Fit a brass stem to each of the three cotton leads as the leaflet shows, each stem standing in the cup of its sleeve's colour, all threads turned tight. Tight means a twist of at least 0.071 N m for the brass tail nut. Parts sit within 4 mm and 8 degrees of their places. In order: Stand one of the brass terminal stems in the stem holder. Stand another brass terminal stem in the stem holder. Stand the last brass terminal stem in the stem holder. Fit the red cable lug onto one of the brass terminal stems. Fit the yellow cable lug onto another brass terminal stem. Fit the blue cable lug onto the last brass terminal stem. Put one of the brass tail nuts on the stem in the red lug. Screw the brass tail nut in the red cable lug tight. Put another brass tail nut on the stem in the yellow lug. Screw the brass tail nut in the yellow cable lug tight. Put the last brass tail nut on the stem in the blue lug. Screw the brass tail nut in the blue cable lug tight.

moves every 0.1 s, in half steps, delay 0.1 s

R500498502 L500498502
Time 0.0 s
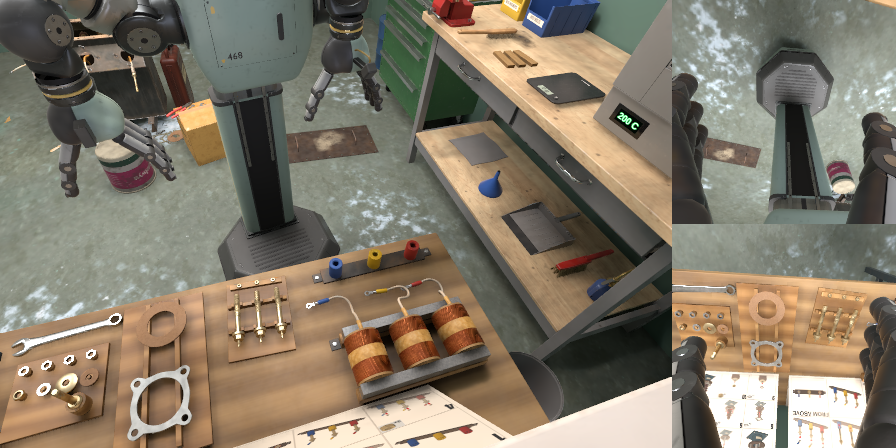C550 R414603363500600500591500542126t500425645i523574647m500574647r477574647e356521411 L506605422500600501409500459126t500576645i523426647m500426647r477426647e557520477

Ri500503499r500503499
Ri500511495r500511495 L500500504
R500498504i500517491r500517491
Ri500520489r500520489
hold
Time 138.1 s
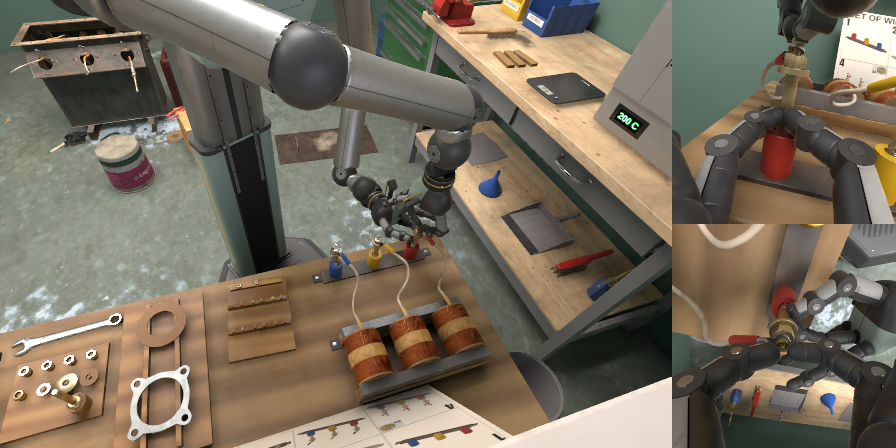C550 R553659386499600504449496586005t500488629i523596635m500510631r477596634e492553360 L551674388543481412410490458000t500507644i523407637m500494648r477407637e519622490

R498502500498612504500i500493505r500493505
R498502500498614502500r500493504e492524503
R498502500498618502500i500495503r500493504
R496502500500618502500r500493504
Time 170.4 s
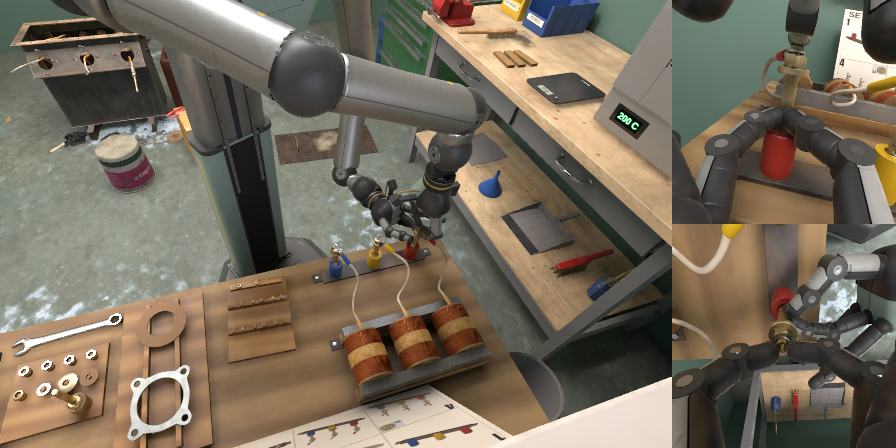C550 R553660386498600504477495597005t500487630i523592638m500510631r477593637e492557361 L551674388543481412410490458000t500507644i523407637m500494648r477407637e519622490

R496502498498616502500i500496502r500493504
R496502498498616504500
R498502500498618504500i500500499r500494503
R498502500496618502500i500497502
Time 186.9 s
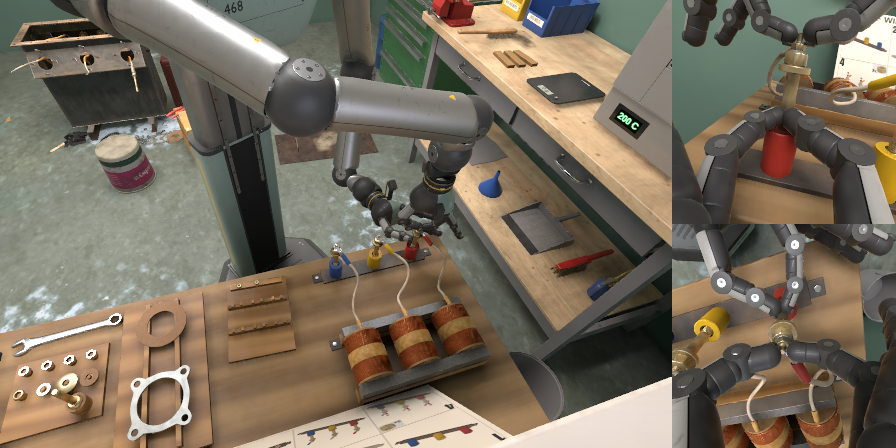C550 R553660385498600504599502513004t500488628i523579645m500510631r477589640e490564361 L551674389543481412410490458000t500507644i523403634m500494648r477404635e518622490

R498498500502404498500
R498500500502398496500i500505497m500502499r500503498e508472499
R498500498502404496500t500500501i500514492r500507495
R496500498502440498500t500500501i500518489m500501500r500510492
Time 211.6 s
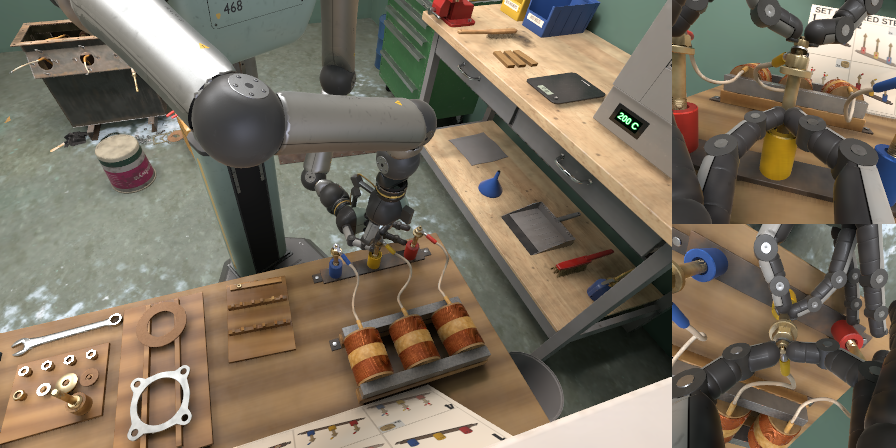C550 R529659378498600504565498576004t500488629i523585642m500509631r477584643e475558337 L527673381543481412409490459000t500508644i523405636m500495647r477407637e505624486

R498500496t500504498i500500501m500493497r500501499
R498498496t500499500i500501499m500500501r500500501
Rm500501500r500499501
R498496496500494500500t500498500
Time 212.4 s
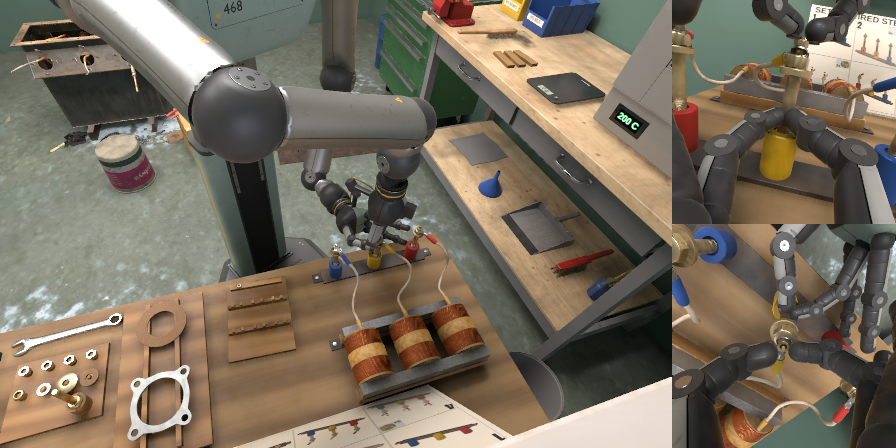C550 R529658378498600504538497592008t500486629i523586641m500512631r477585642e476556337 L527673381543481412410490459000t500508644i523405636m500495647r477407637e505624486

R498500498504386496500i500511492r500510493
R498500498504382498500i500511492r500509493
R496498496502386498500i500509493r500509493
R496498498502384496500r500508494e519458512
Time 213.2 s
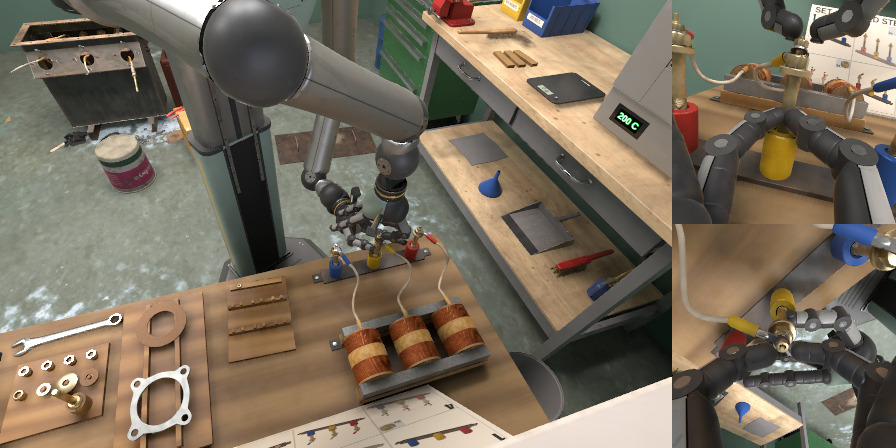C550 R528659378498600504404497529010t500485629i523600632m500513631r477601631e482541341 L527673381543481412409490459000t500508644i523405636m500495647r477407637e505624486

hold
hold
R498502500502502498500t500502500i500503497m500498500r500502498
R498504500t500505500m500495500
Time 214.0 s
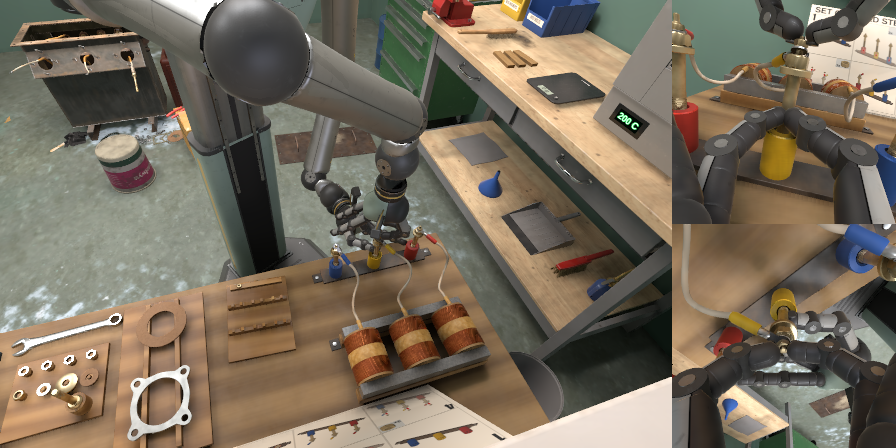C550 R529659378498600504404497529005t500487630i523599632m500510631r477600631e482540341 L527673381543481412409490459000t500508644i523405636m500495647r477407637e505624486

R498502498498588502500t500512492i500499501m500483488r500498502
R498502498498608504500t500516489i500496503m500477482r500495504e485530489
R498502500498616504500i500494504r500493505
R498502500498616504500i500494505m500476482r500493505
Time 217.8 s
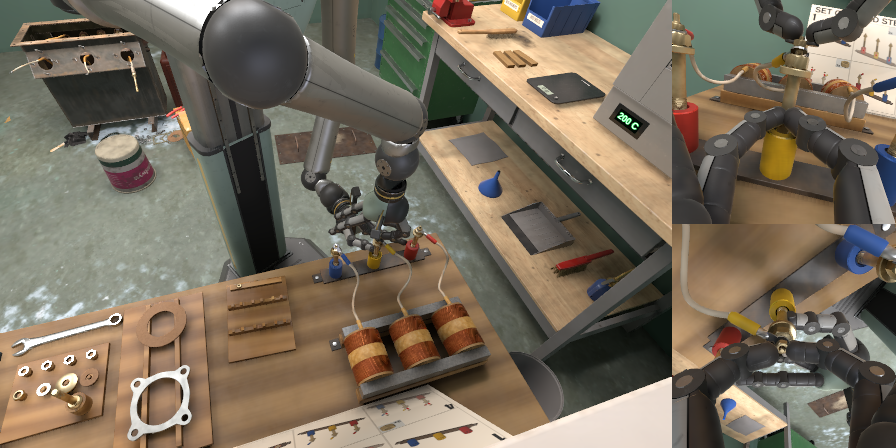C550 R529659378498600504404497529005t500487629i523602629m500509631r477602630e481541341 L527673381543481412409490459000t500508644i523405636m500495647r477407637e505624487

R498502500498586502500t500516489i500494505m500477482r500492506
R498500500498604502500i500494505r500493506
R498500500498614502500i500494505m500476482r500494505e487536491
R500502498498616502500t500516489i500493505r500493504
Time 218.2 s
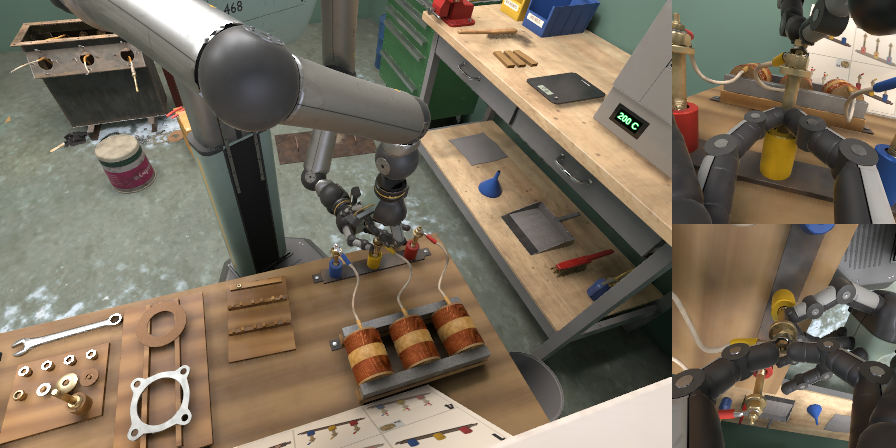C550 R529659378498600504445496583005t500487629i523596634m500510631r477595636e479547339 L527673381543481412410490459000t500508644i523405636m500495647r477407637e505624486

R500502498498616502500i500493505r500494504
R500502498498618502500i500493504r500496502
R500502498498614504500i500493504e488532499
R500502498500608504500i500493504
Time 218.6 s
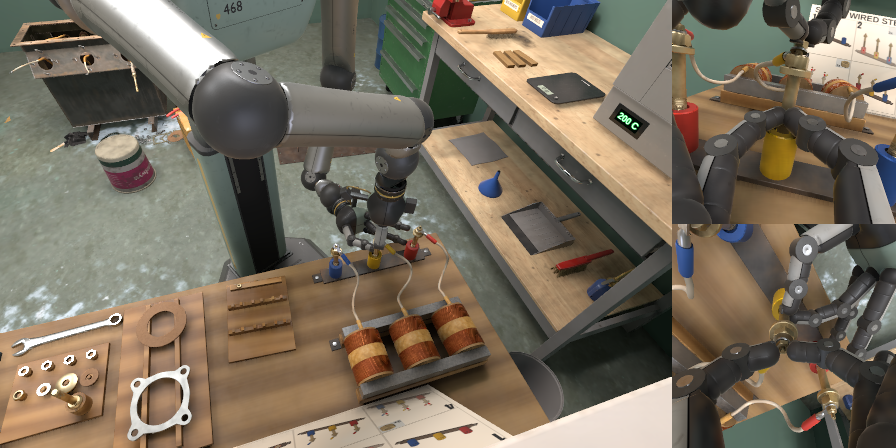C550 R529659378498600504529497596005t500487629i523589639m500510631r477585643e476555337 L527673381543481412410490459000t500508644i523405636m500495647r477407637e505624486

R498502496500568502500i500493504
R498502496i500493504
hold
R498502496500500500500
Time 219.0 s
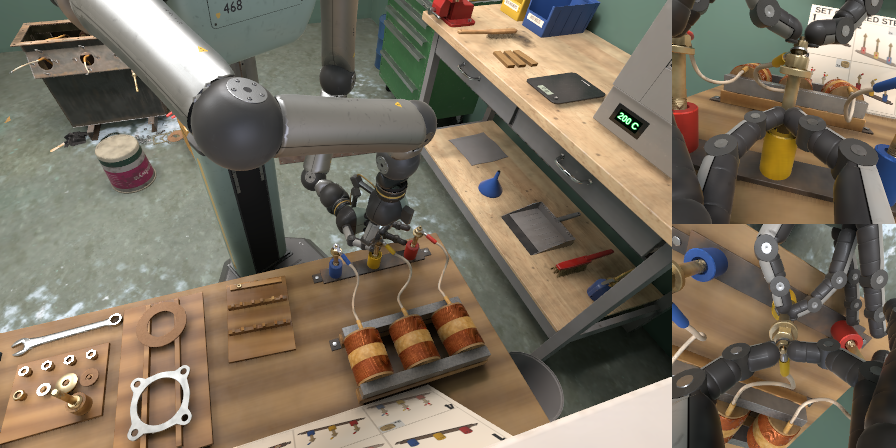C550 R529659378498600504565498576005t500488629i523581644m500510631r477584643e475559337 L527673381543481412410490459000t500508644i523405636m500495647r477407637e505624486

hold
hold
R498500496t500512493i500499500m500481487r500504498
Rt500504497i500499500m500493496r500501499
R498498496t500499500i500501500m500500501r500500501
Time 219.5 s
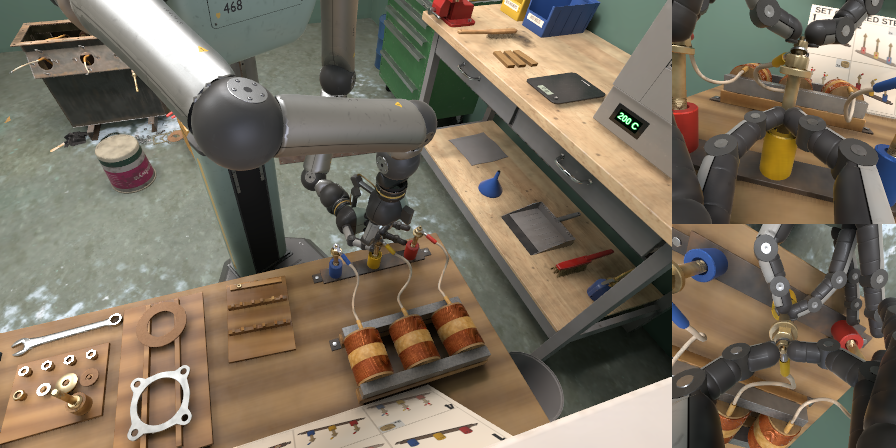C550 R529659378498600504565498576005t500488629i523579645m500510631r477584643e475559337 L527673381543481412410490459000t500508644i523405636m500495647r477407637e505624486

R498498496500494498500i500501500m500501500r500499501
R498496496500470498500t500498500r500498502
R498498498502442498500m500502499r500499500
R498498500502414498500t500498500i500504498m500502499r500503498e512470503
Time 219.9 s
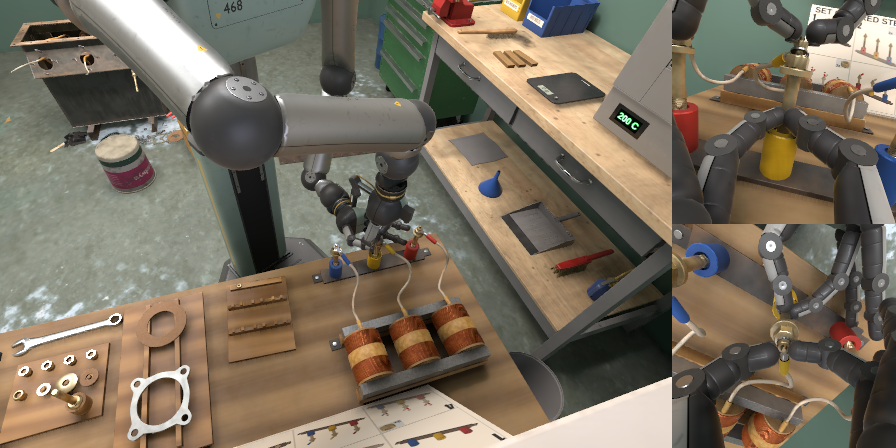C550 R529658378498600504557498582007t500487629i523579645m500511632r477584643e475558337 L527673381543481412410490459000t500508644i523405636m500495647r477407637e505624486

R496498498502394498500t500499500i500511494r500507495
R498498498502384496500i500513492r500514491
R498500498504384496500i500513492r500512492
R498500498504384496500i500511492r500516488e515460507
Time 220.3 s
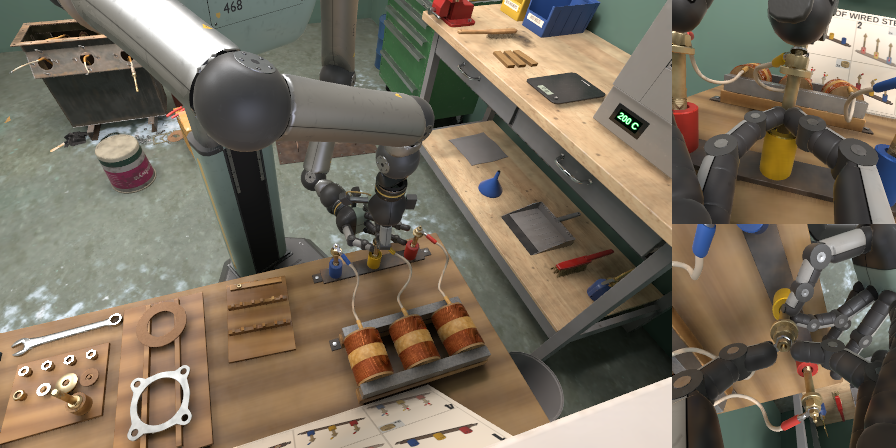C550 R529658378498600504487496599010t500486629i523588641m500513631r477585642e477552338 L527673381543481412409490459000t500508644i523405636m500495647r477407637e505623486

R498500498502382496500i500510492r500510492
R498500498502384496500r500506495
R496500496502392498500i500504497r500504497
R496500496502432498500r500504497
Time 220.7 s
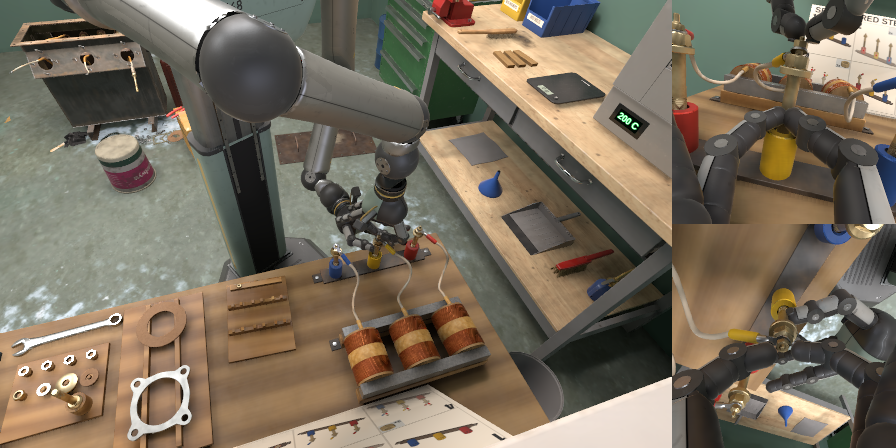C550 R529659378499600504415497553010t500485629i523597634m500513631r477597634e480543340 L527673381543481412410490459000t500508644i523405636m500495647r477407637e505624486

R498500496500476500500i500504496
R498500498500496500500i500504497r500504496
hold
R498500498t500502500m500498500
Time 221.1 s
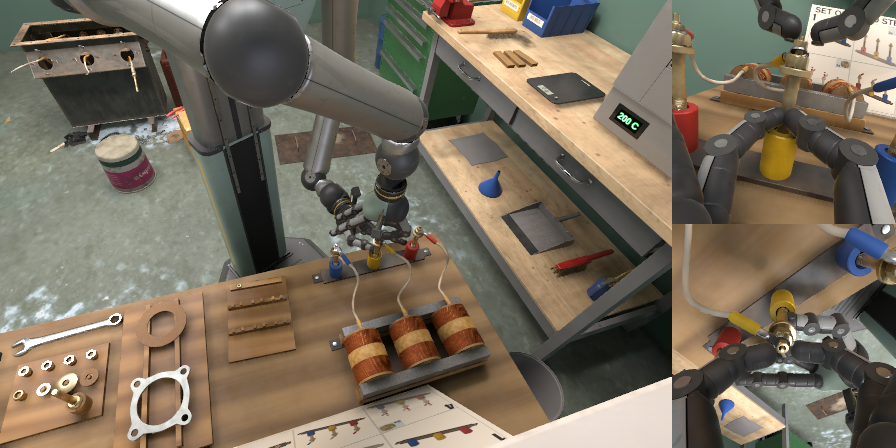C550 R529659378498600504403497524010t500485629i523600631m500513631r477600632e482541341 L527673381543481412410490459000t500508644i523405636m500495647r477407637e505624486

R498502498t500505500m500495500
R498502500502502500500m500495500
R498502500t500505500m500495500
R496502498500504500500t500502498m500495497
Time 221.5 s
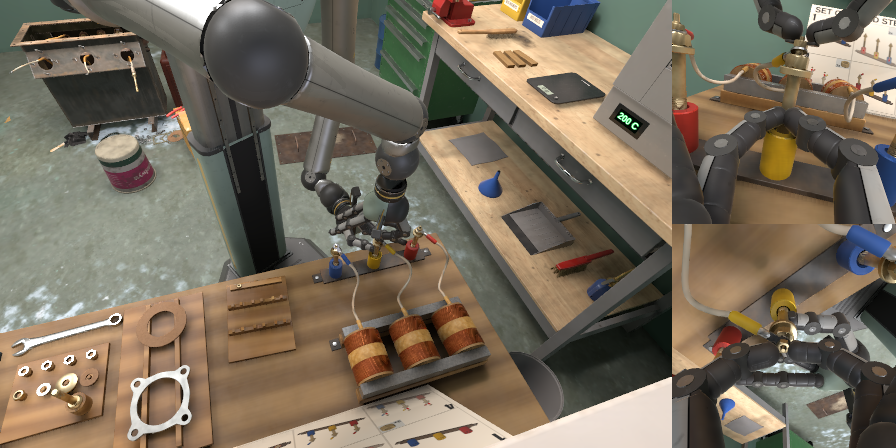C550 R529659378498600504403497525005t500488630i523602629m500510631r477599633e482541341 L527673381543481412410490459000t500508644i523405636m500495647r477407637e505624486

R496502498500528500500t500508494i500496504m500486491r500501499
R496502500500558502500t500513490i500494505m500478484r500498502
R498502500500588504500t500515489i500494505m500476482r500495504e494526495
R498502500498608504500t500516489i500494505r500494504
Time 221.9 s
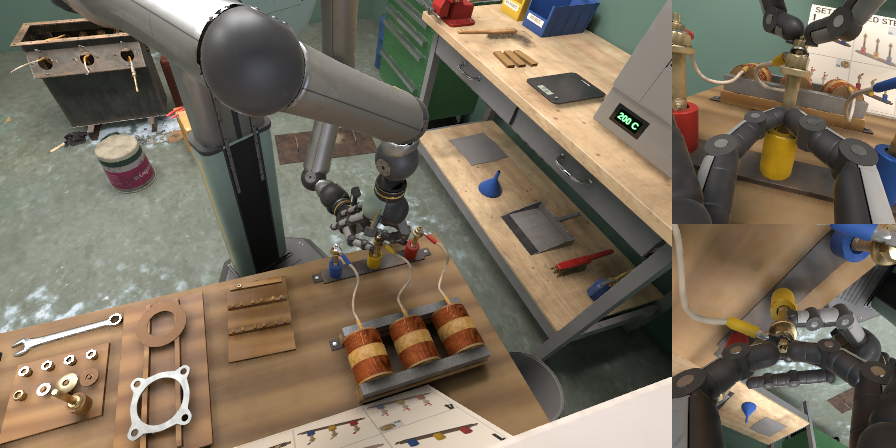C550 R529659378499600505411497545005t500488630i523600632m500510631r477597634e480544340 L527673381543481412409490459000t500508644i523405636m500495647r477407637e505624486

R498502500498616504500i500494505r500494504
R498502500498616504500i500493505r500495504
R498502500498616504500r500493504
R498502500498616504500e488536497
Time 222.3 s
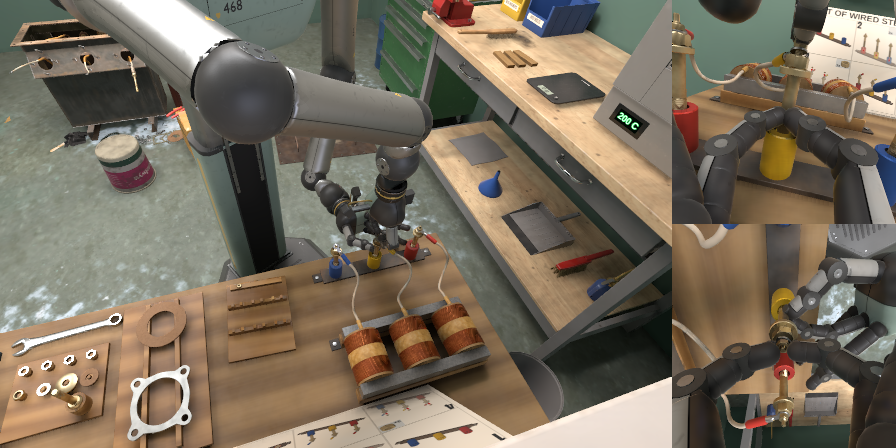C550 R529659378498600505475495597005t500488630i523593637m500510631r477591638e477551338 L527673381543481412410490459000t500508644i523405636m500495647r477407637e505624486

R498502500498616504500i500496503r500496502
R498502500498610504500i500495503r500495502
R498502500498568502500r500495503
Ri500499500r500495503
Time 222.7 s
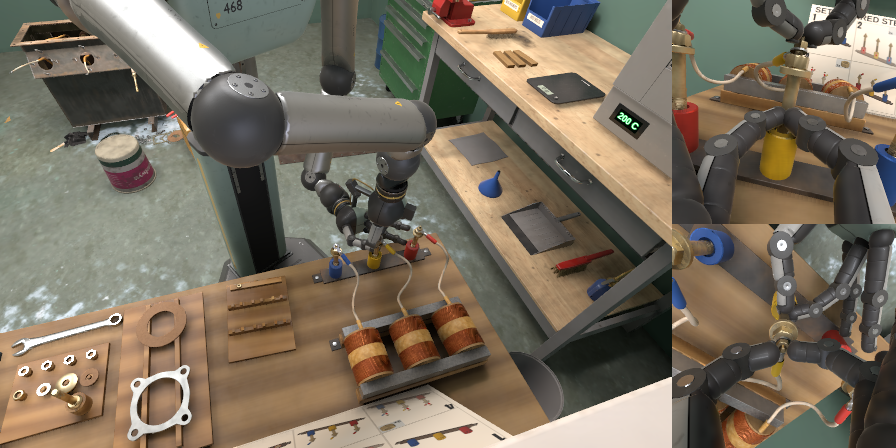C550 R529659378498600505556497583005t500488630i523588641m500510631r477584642e475559337 L527673381543481412410490459000t500508644i523405636m500495647r477407637e505624486

Ri500499500r500495502
Ri500498501r500498501
Rt500512492m500481487
Rt500504497i500500501m500493496r500502499
R498500500t500499500i500502499m500500501
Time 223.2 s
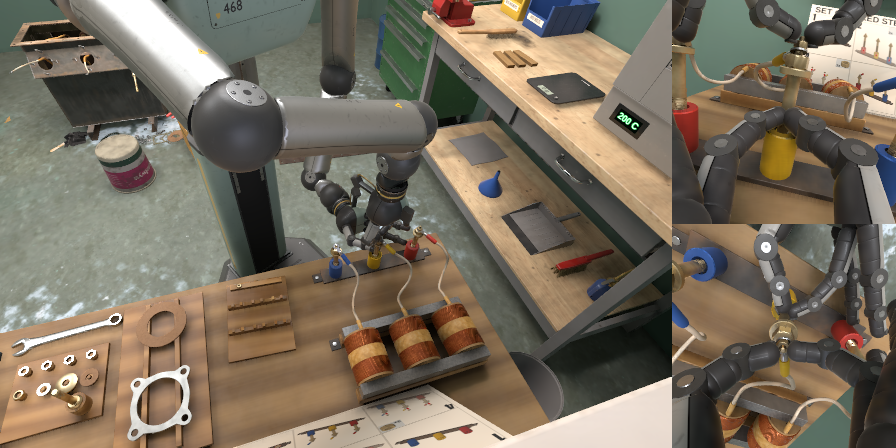C550 R529659378498600504565498576005t500488630i523583643m500510631r477579645e474560337 L527673381543481412410490459000t500508644i523405636m500495647r477407637e505624486

R498498500m500501500
R498498498500494500500t500499500r500501500
R498496498502472498500t500498500m500502500
R498496498502442498500t500498500i500501499m500503500r500502499e506476498
R498498496502412496500i500505496r500507496
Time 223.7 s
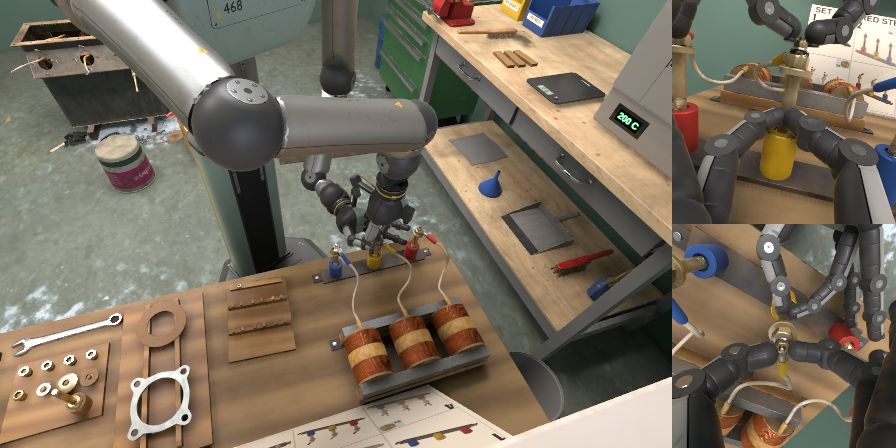C550 R529659379498600505558497581007t500486630i523585642m500511631r477581644e474559337 L527673381543481412410490459000t500508644i523405636m500495647r477407637e505624486

R498500498502392496500t500500499i500511492r500512493
R498500498502386496500i500513491m500500499r500516489
R498498498504386496500i500510493e517460507
R496498496504384496500i500507494r500509493
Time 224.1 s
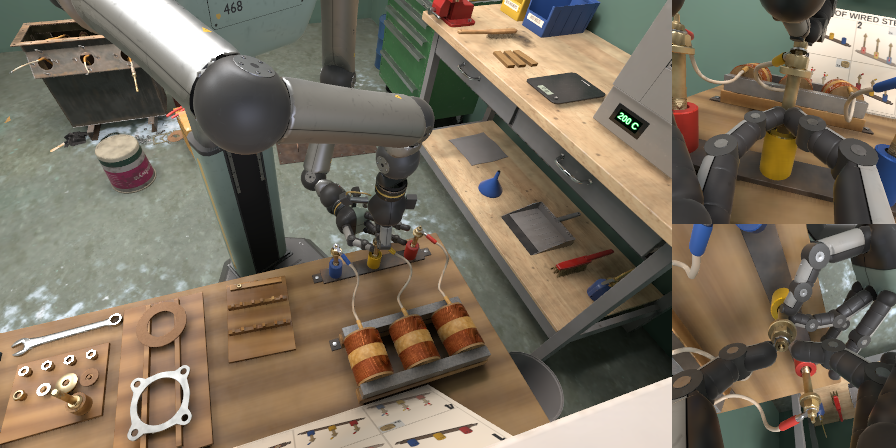C550 R529658379498600504486496599010t500485629i523594636m500513631r477591638e477552338 L527673381543481412410490459000t500508644i523405636m500495647r477407637e505624486

R496498496502384496500i500505496r500507494
R496502498502384496500
R498502496502392496500
R498500496502432498500
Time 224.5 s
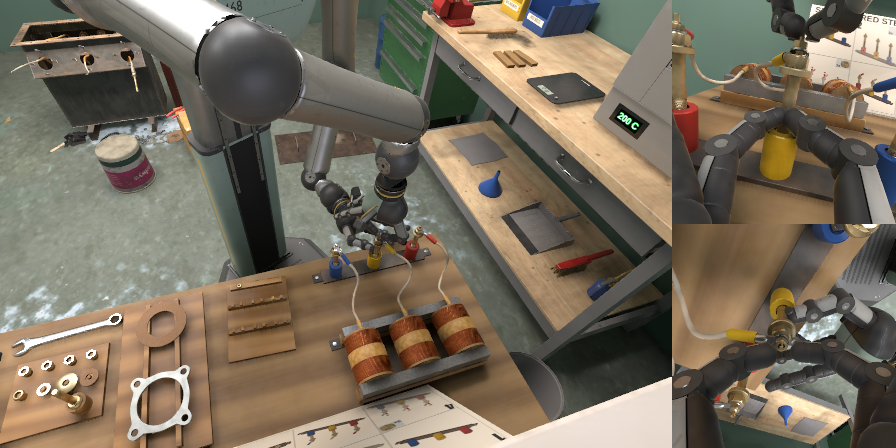C550 R528659378498600504415496553009t500486629i523602629m500512630r477601630e480544339 L527673381543481412410490459000t500508644i523405636m500495647r477407637e505624486

R498500498502478500500r500501499
hold
hold
Rt500502500m500498500
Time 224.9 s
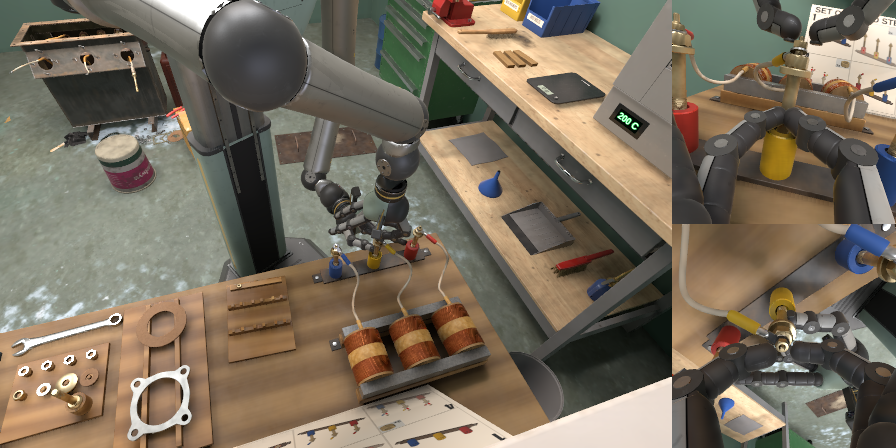C550 R529659378498600505403497525009t500486629i523602629m500512630r477602629e481542340 L527673381543481412410490459000t500508644i523405636m500495647r477407637e505624486

R498502498498500498500t500505500m500495500
hold
R498500498500504500500t500499500m500495500e504496504
R496500498500530502500t500502498m500495497r500500501
R496500498500558502500t500508494i500497502m500487491r500497503
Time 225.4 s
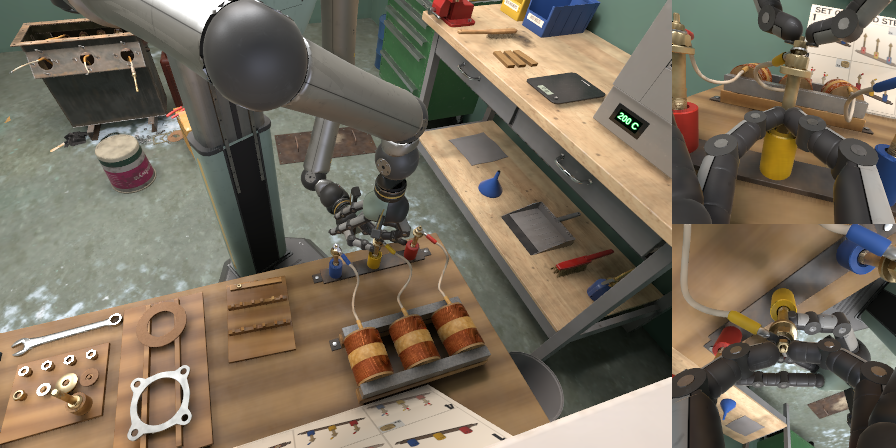C550 R529659378498600504403497526005t500487630i523602629m500510631r477602629e482541341 L527673381543481412409490459000t500508644i523405636m500495647r477407637e505624486

R498500498500586502500t500515490i500494505m500480484r500494505
R500500498498608502500t500516489i500494505m500478483r500494505
R500500498496614504500t500517489i500494505m500477483r500494505e490534495
R498502498498614504500i500494505r500494505
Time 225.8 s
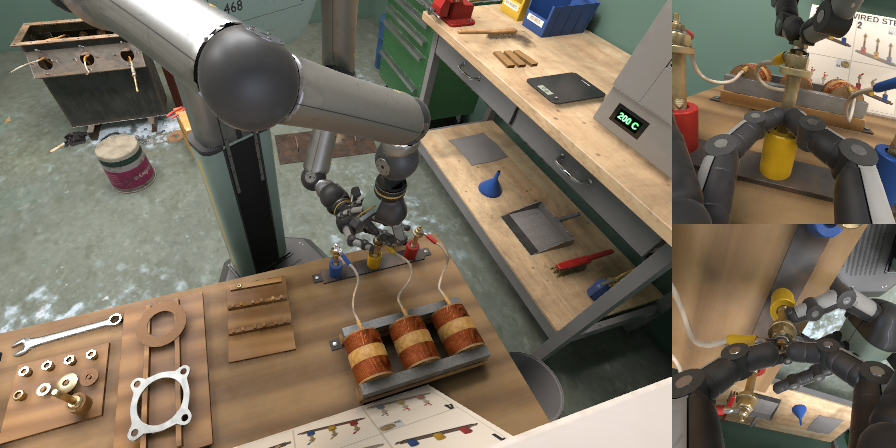C550 R529659378498600504436496577005t500487630i523598633m500509631r477598633e479548338 L527673381543481412410490459000t500508644i523405636m500495647r477407637e505624486

R498502498498616502500i500493505m500476482r500493505
R498502498498616502500i500493505r500493505
R498502498498616504500i500495503r500493504e488532499
R498502498498610504500i500496503r500493504
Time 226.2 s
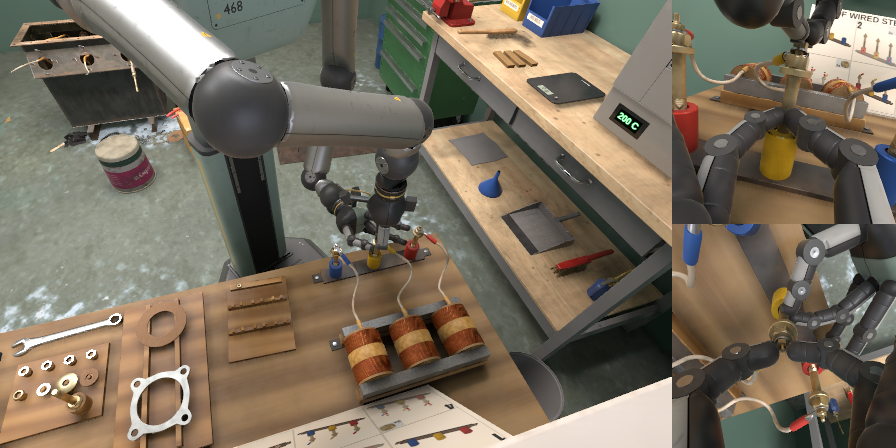C550 R529659378499600504518496598005t500487630i523591639m500510631r477591638e476556337 L527673381543481412410490459000t500508644i523405636m500495647r477407637e505624486

R498502498498570502500i500497502r500494504
R498502498500524500500i500497502r500493504
Ri500500499
Ri500500499r500498501
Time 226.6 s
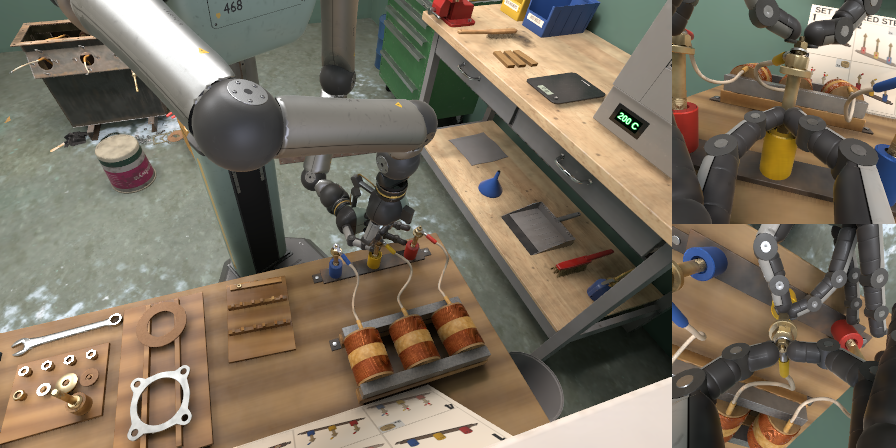C550 R529659378498600504565498576005t500487630i523587641m500510631r477584643e474560337 L527673381543481412410490459000t500508644i523405636m500495647r477407637e505624486

Rt500513491i500501500m500481487
R496500498t500505497m500493496
Rt500499500i500498501m500500501
R498498498i500499501m500501500
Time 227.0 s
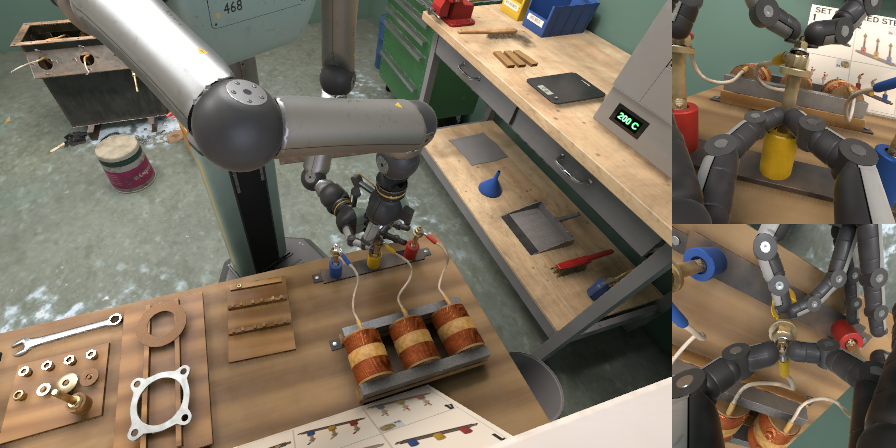C550 R529659378498600504565498576005t500487630i523587641m500510631r477582644e474560337 L527673381543481412410490459000t500508644i523405636m500495647r477407637e505624486

R498498498500494500500t500498500
R498498498502470498500m500502500
R498496498502442498500t500498500i500506496m500503500r500509495
R498496498502414498500t500499499i500509493r500512492
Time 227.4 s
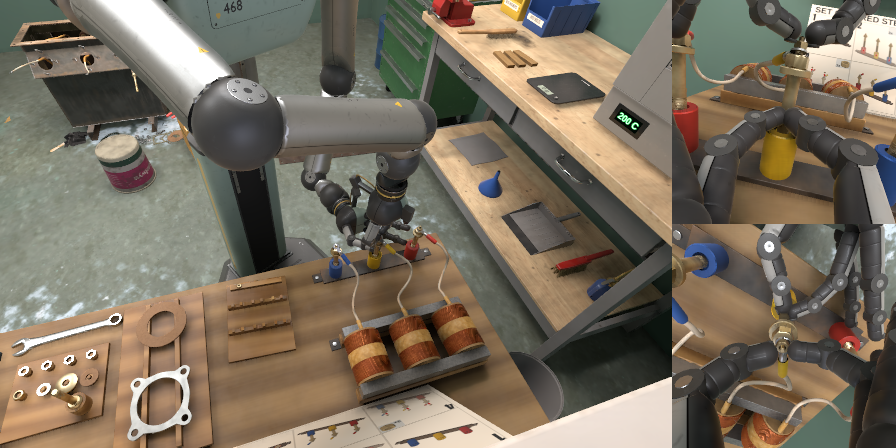C550 R529659378498600504557497582007t500486630i523587641m500511631r477582644e474559337 L527673381543481412410490459000t500508644i523405636m500495647r477407637e505624486

R498500498502394496500t500500499i500508494m500501499r500515490e514464503
R498500498502384496500r500512491
R496498498502382496500i500511491r500510492
R496498498504384498500
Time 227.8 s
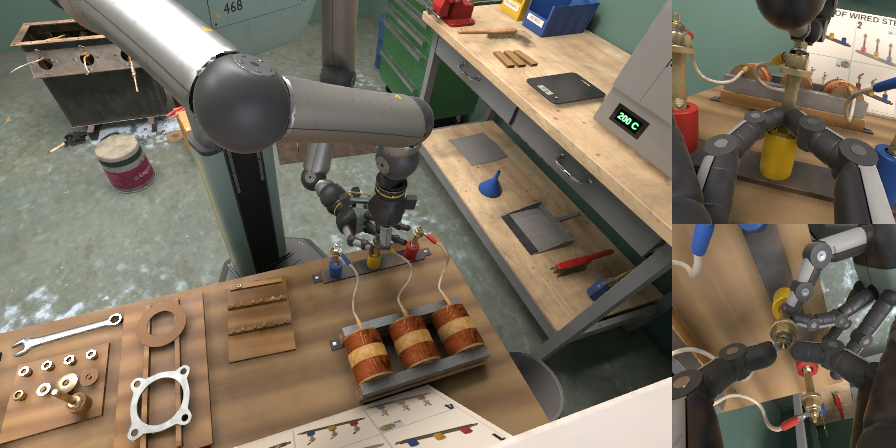C550 R529659378498600504486496599010t500485629i523592638m500512631r477597634e477552338 L527673381543481412410490459000t500508644i523405636m500495647r477407637e505624486

R496500496504384498500r500504496e515460509
R498500496502386496500i500504497
R498500496502394496500i500503497
R498500498502434498500
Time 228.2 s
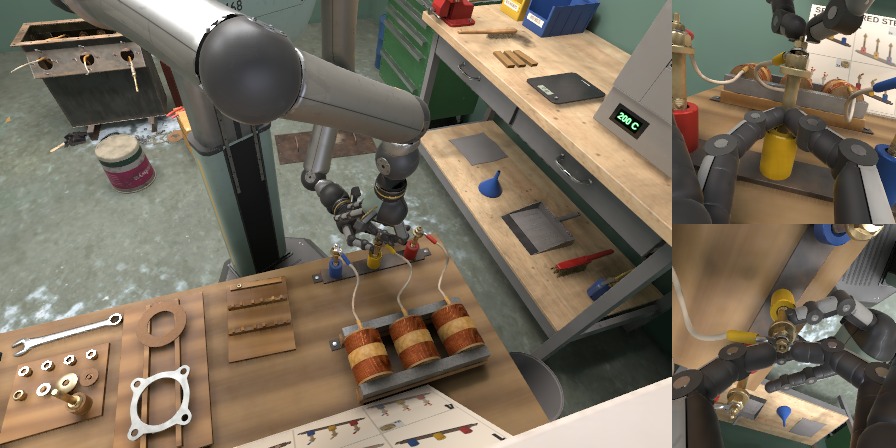C550 R529659378498600504415496552009t500485629i523601631m500512630r477599632e480544340 L527673381543481412410490459000t500508644i523405636m500495647r477407637e505624486

R498500498
R498500498500496500500
hold
hold
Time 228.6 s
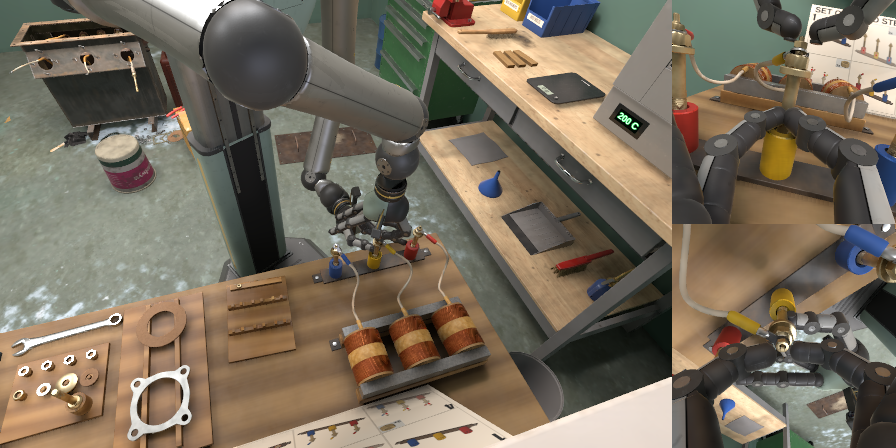C550 R529659378498600504403497525009t500485629i523602629m500512630r477599632e481541341 L527673381543481412410490459000t500508644i523405636m500495647r477407637e505624486

R498502498t500502500m500498500
R498504498502500498500t500505500m500495500
hold
R498500498500506500500t500505500m500495500
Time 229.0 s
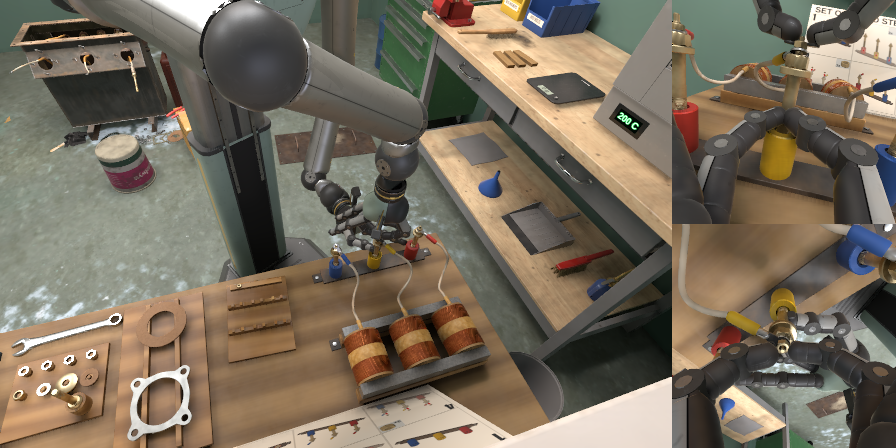C550 R529659378499600504403498525006t500487629i523603629m500510631r477599632e481542341 L527673381543481412409490459000t500508644i523405636m500495647r477407637e505624486

R498500498500530502500t500502498i500499501m500495497r500503497
R498502498500558502500t500508494i500495504m500486491r500501499
R498502498498586502500t500513489i500494505m500478483r500498502
R498502500498608504500t500515489i500494505m500477482r500495504e485532491
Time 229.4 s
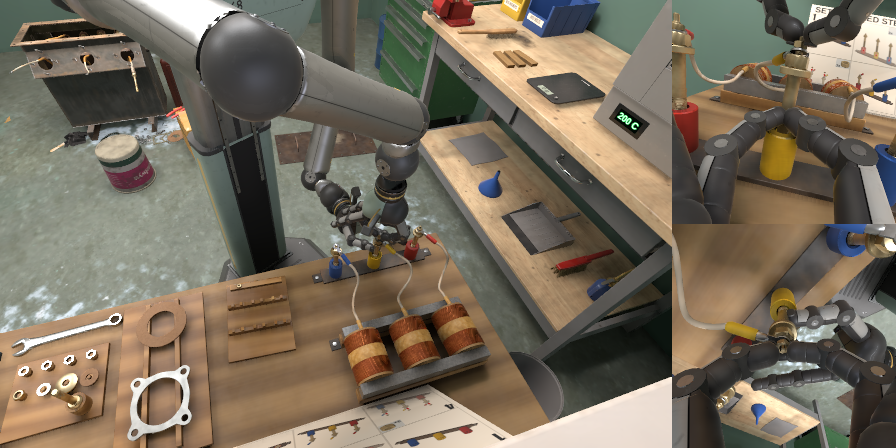C550 R529659378498600505415496552005t500487629i523600631m500510631r477598633e480544339 L527673381543481412410490459000t500508644i523405636m500495647r477407637e505624486

R500500500498618504500t500516489i500494505m500477482r500494504
R500500500498616504500i500494505r500494504
R500500500498616504500i500493505r500495504
R498502498498616504500i500493504r500493504e486534495
